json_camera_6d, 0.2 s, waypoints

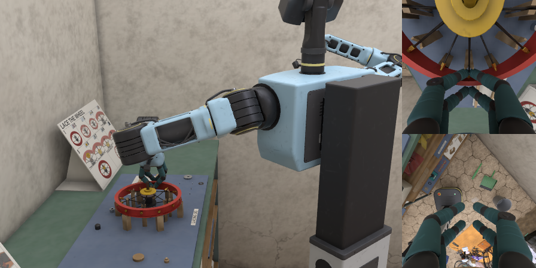R 409 -138 1589, 2 95 30, 80 -19 56, 13, tips 19 -14 131, 19 15 131, -19 15 131, -19 -14 131. L -162 166 1476, 3 86 51, -100 -1 9, 0, tips 19 8 130, 19 -7 130, -19 -6 129, -19 5 129. Base. Camera 683, -2 -95 -30
{"right": {"position": [0.409, -0.138, 1.589], "rotation": [-0.594, -0.227, 0.772, 0.804, -0.192, 0.563], "gripper": 0.013, "thumb": [0.019, -0.014, 0.131], "index": [0.019, 0.015, 0.131], "middle": [-0.019, 0.015, 0.131], "ring": [-0.019, -0.014, 0.131]}, "left": {"position": [-0.162, 0.166, 1.476], "rotation": [-0.082, 0.507, -0.858, -0.996, -0.013, 0.087], "gripper": 0.000, "thumb": [0.019, 0.008, 0.130], "index": [0.019, -0.007, 0.130], "middle": [-0.019, -0.006, 0.129], "ring": [-0.019, 0.005, 0.129]}, "base": [0.000, 0.000, 0.000]}

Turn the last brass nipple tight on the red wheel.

{"right": {"position": [0.409, -0.138, 1.589], "rotation": [-0.595, -0.227, 0.771, 0.804, -0.193, 0.563], "gripper": 0.013, "thumb": [0.019, -0.014, 0.131], "index": [0.019, 0.014, 0.131], "middle": [-0.019, 0.014, 0.130], "ring": [-0.019, -0.014, 0.131]}, "left": {"position": [-0.168, 0.167, 1.477], "rotation": [0.098, 0.478, -0.873, -0.937, 0.339, 0.080], "gripper": 0.001, "thumb": [0.019, -0.006, 0.123], "index": [0.019, 0.013, 0.118], "middle": [-0.019, 0.015, 0.117], "ring": [-0.019, -0.016, 0.118]}, "base": [0.000, 0.000, 0.000]}
